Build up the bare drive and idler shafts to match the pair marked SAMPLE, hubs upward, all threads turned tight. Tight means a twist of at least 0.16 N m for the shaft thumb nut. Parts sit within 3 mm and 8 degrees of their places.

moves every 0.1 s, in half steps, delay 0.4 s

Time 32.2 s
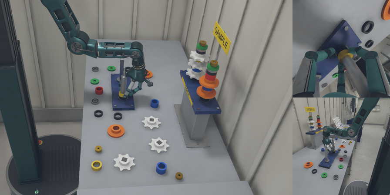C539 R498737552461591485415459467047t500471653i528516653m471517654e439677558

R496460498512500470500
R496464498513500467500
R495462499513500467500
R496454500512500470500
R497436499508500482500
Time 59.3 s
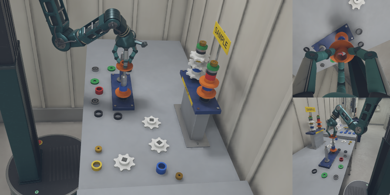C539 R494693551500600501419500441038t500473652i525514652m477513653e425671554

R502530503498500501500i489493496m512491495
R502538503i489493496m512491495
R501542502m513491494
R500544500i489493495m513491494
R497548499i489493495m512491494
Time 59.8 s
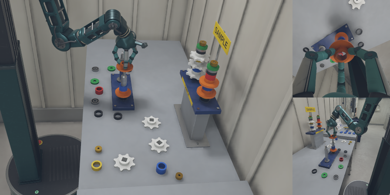C539 R494697551500600500419500441038t500473652i525514652m477513653e424671555

R499550498i489493495m512491494
R500554500m512491494
R501556502i489493496m512491495
R501546502i489493496m512491495
R500530500i489493496m513491495
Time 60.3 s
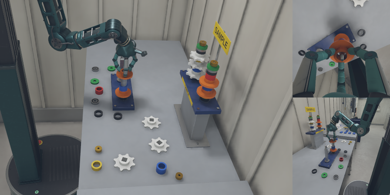C539 R494709551499600500419499441038t500473652i525514652m477513653e419672556

R500516500i489493495m513491494
Rt500507498i491494497m510492496
Ri493495497m509493496
Ri493495498m509493496
Rt500506498i493495498m508494497
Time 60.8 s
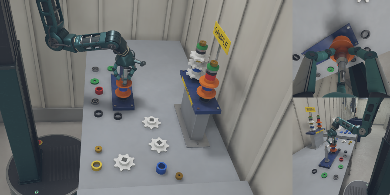C539 R494719551499600500419499441038t500474652i525514652m477513653e417672557

R503502501t500503499i497498499m504497499
Rt500499500i500500499m499500500
Ri501500500
Rt500498500i501501500m499501500
R500498500t500498500i502501500m499501500
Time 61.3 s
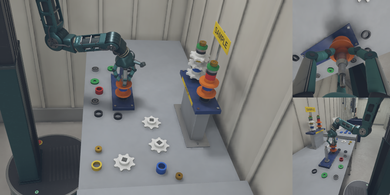C539 R494720551500600500419499441039t500473652i525515652m477513653e417672557

R500496500t500496500i503502500m497502500
R500484500t500491500i508505500m490506499
R500464500t500490500
R498436501i505503500m493504499
R496416500500498500500
R481428504500492500500
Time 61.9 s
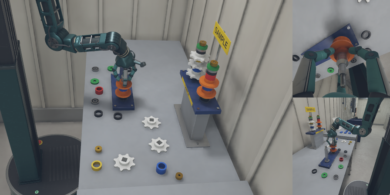C539 R494718551500600500419499441049t500468653i530517652m472516653e417672557

R462456511501484502500
R444500519501476502500
R435536524501468502500
R433562528501462502500
R438572530500462500500
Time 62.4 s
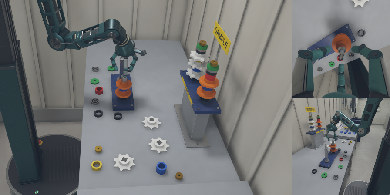C539 R490702552500600500423500436064t500460652i535520652m465520652e418672556

R442578532500462500500
R446580534500462500500
R448580533500462500500
R449576532501462502500
R459562524501470502500
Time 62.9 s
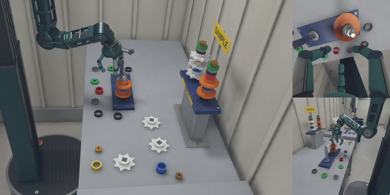C539 R475715559500600500444500417064t500460652i535520652m465520652e402673560

R471544517502480499500
R485524509502488499500
R493510504
hold
hold
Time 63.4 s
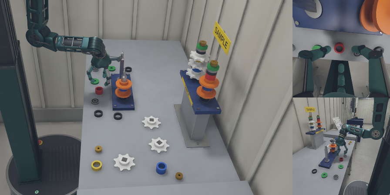C539 R463734567499600499472499404064t500460652i535520652m465520652e393672562

R500514500t500501500i499500500m501500500
R500528500t500505500i496498500m504498500
R501544497
R501550497t500505500i496498500m504498500
R499544498t500505500i496498500m504498500
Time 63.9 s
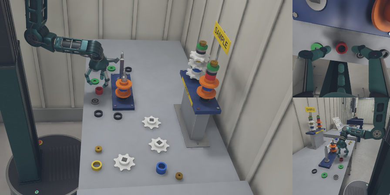C539 R461736568500600500476500403064t500460652i535520652m465520652e393672562

R500530500t500505500i496498500m504498500
R500514500t500505500i496498500m504498500
Rt500505500i496498500m504498500
Rt500505500i496498500m504498500
Rt500505500i496498500m504498500
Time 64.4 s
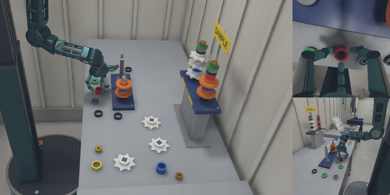C539 R461747567499600500476500403051t500467652i530517652m470517652e395672561

Rt500505500i496498500m504498500
Rt500501500i499500500m501500500
Rt500504498i495497498m505497498
Rt500508497i490494496m510494496
Rt500510496i487493495m513493495
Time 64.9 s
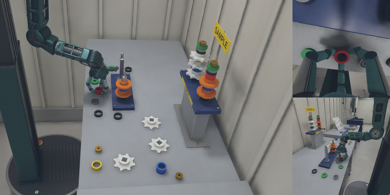C539 R461748567500600500476500403039t500474653i525514653m475514653e395672561

Ri488493495
R500496500i489494495m511494495
R500484500t500507497i490494496m509495496
R502466499500502500500i491495496
R511440496500508500500t500506498i492495497m508496497
R520418491500514500500
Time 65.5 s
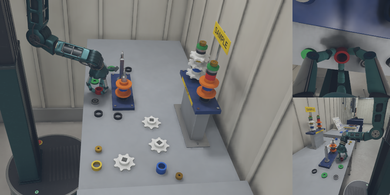C539 R461748567500600500476500403037t500475652i524514652m476514652e395672561

R530406484500520500500i493496497
R541402478498526501500m507496498
R547404477498530501500t500506498
R548404476500532500500
R550406475500534500500
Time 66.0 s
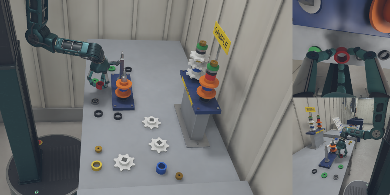C539 R464734566500600500469500405037t500475652i524514652m476514652e395672562

R550406475500534500500i493496498
R552408474501534502500
R554414473501534502500t500505498
R556440474500532500500
R555468475498530501500
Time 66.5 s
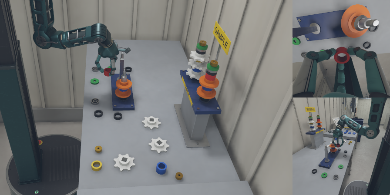C539 R476708559500600500444500417037t500475652i524514652m476514652e408673559

R546496480498524501500
R535512484499516498500
R518514492499508498500
hold
R500500500
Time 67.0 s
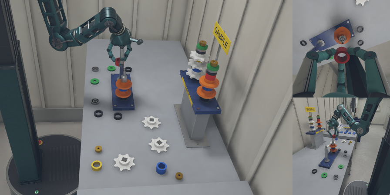C539 R491692552499600500422499437037t500475652i524514652m476514652e424671555

hold
R500502500
R501512502
R503522501
R501532502
R501540502
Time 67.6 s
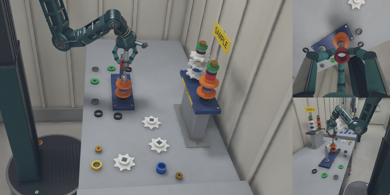C539 R494694551500600500419500441037t500475652i524514652m476514652e425671554

R500546500
R500548500
R500546500
R500546500
R500538500
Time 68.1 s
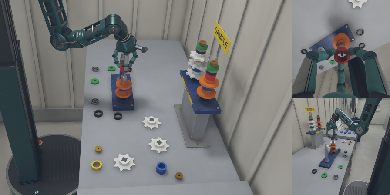C539 R494702551499600500419499441037t500475652i524514652m476514652e421672555

R500526500
R500512500
R500504500
hold
hold
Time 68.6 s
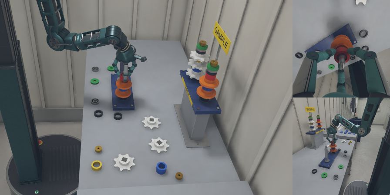C539 R494714551499600500419499441037t500475652i524514652m476514652e418672556

R500502500t500503499i497498499m504498499
Rt500501500i499500500m501500500
Rt500499500i501500500m499500500
R500498500t500498500i501501500m498501500
Rt500497500i502501500m498501500
R500494500t500497500i503501500m497501500
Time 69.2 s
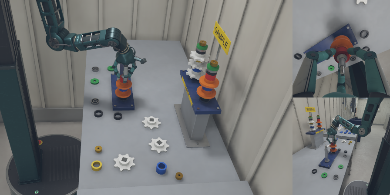C539 R494715551500600500419500441040t500474653i525515653m475514653e418672556

R500478500t500491500i507504500m493504500
R500458500t500487500i510506500m490506500
R500442493m492505500
R500440481i505503500
R502470460500504500500
R503510438500506500500t500499500
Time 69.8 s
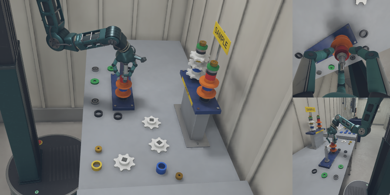C539 R494710551500600500419500441055t500465653i531518653m469518653e419672556

R498550429501506502500
R495574429500506500500
R490588436500504500500
R486592441500504500500
R483594447499504498500
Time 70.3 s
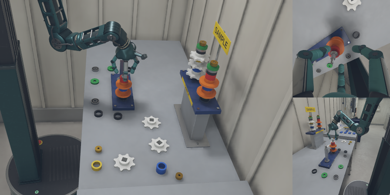C539 R494707539500600500417500444067t500458653i536521653m464521653e422671553

R481590453497504499500
R484570465
R490546476499502498500
R496522489
R498506497
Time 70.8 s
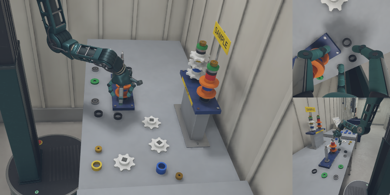C539 R491731524500600501415500447067t500458653i536521653m464521653e420671550

R500500500
hold
R500502500t500503500i497498500m503498500
R500514500t500505500i495497500m505497500
R500528500t500505500
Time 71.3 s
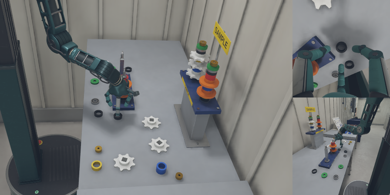C539 R489737521500600500415500448067t500458653i536521653m464521653e420671549

R500544500t500505500i495497500m505497500
R502552499498502501500t500505500i495497500m505497500
R502544499t500505500i495497500m505497500
R500530500t500505500i495497500m505497500
R498514501t500505500i495497500m505497500
Rt500505500i495497500m505497500
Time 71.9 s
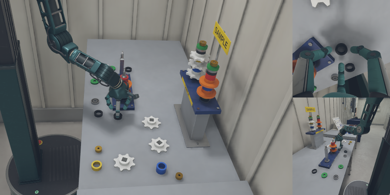C539 R489746521500600500414500448053t500465653i530517653m470517653e422671548

Rt500505500i495497500m505497500
Rt500505500i495497500m505497500
Rt500503499i495497498m505497498
Rt500507497i491495496m509495496
Rt500510495i487492493m514492493
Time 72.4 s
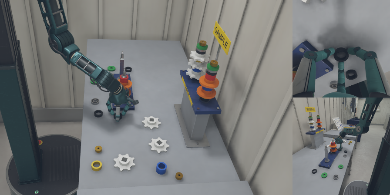C539 R489750521500600500414499449039t500472653i524514653m476514653e423671548

Rm513493494
hold
Ri488493495
R500498500t500509497i489494495m511494495
R500486500t500508498i490494496m510494496
R501468502t500507498i491495496m509495496
R502442508
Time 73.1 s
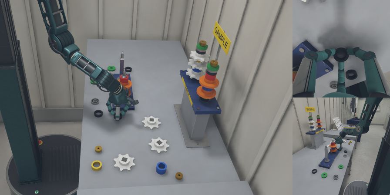C539 R489750521500600500414499449036t500473652i522513652m478513652e423671548

R504420514t500506498i492495497m508495497
R506406522
R507402531
R507402535501500502500i492496497m508496497
R508402537
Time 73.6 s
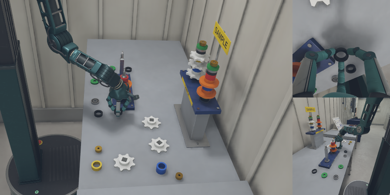C539 R490738522500600499414500449036t500473652i523513652m477513652e420671550

R509404539
R510404541
R510406545
R510414552
R508442560
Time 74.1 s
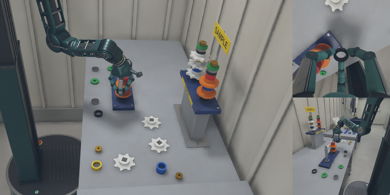C539 R492713531500600499414499449037t500473652i523513652m477513652e420672552

R505472564
R502498555
R502510538
R501510521
hold
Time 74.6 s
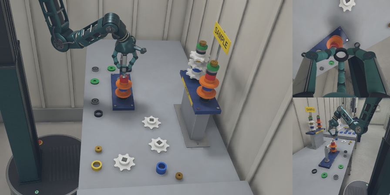C539 R494695546500600499414499449037t500473652i523513652m477513652e425671554

hold
hold
hold
R500510500
R500522500502500499500
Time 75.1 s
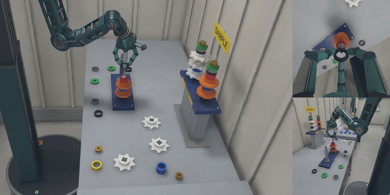C539 R494696551499600500414499449037t500473652i523513652m477513652e423671555

R499534498
R499540498
R500544500
R501542502
R498534501
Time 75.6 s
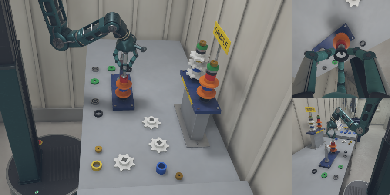C539 R494700551500600501414500449037t500473652i523513652m477513652e421672555

R500524500
R500512500
hold
hold
R500502500t500504498i495497498m505497498
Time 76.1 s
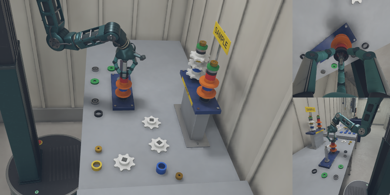C539 R494710551500600501414500449037t500473652i523513652m477513652e418672556

Rt500501499i498499499m502499499
Rt500499500i501500500m499500500
R500498500t500499500i501501500
Rt500498500i502501500m498501500
R501494502t500498500i502501500m498501500
R500478500t500494500i505503500m495503500
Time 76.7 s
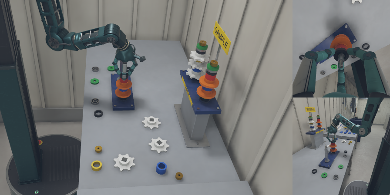C539 R494710551500600500414500449038t500472652i523513652m477514652e418672556

R497460502500498500500t500490500i509505500m491505500
R481454511500494500500t500489500i510506500m490506500
R461462525500488500500
R441486546498480501500
R430512567498472501500
